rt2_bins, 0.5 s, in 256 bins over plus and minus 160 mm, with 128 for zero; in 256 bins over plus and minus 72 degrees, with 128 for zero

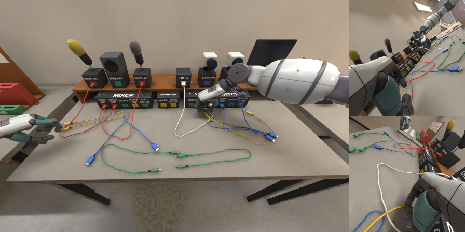R 729 -165 33, 3 0 -100, 15 99 0, 0, tips 24 46 133, 28 66 136, 9 54 86. L 550 510 67, 32 -39 -86, -54 68 -50, 9, tips 24 -37 133, 26 -79 136, 8 -54 93. Base. Head 0 45. Camera 247 0 479, 71 0 -71, 0 -100 0

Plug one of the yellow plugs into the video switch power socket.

0 146 129 123 128 128 125 255 128 128 128 128 128 128 128 128 128 128 128 128 128 128 128 236 128 128 128 128 128 128 128 128 128 128 128 128 128 128
